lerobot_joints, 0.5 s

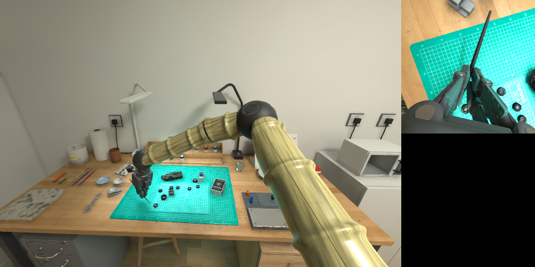R joints 115 6 54 89 -72 -45 32, 804 180 69, 24 20 -95, 67 -74 1, 7. Torso joints 519. Base. Camera 142 -15 645, 91 -15 -38, -16 -99 0
{"j1.pos": 114.9, "j2.pos": 6.1, "j3.pos": 54.1, "j4.pos": 88.8, "j5.pos": -72.1, "j6.pos": -45.0, "j7.pos": 31.8, "grip.pos": 6, "t1.pos": 519.4, "forward.pos": 0.0, "left.pos": 0.0, "turn_left.pos": 0.0}

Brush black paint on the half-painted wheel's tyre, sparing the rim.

{"j1.pos": 121.1, "j2.pos": 11.2, "j3.pos": 47.3, "j4.pos": 102.7, "j5.pos": -103.7, "j6.pos": -25.4, "j7.pos": 62.0, "grip.pos": 0, "t1.pos": 519.5, "forward.pos": 0.0, "left.pos": 0.0, "turn_left.pos": 0.0}
